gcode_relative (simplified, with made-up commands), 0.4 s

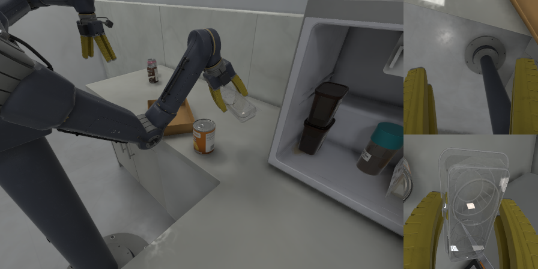R 638 -268 210, 47 -18 -86, 80 -32 51, 73. L 392 301 295, 0 0 -100, 36 -93 0, 110. Camera 76 -684 553, 56 58 -59, 72 -69 0

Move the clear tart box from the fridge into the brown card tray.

T1 G91 G1 X25.0 Y84.6 Z-11.9 A3.0 B0.3 C-2.0 S67.1
T2 G91 G1 X0.0 Y-0.1 Z0.0
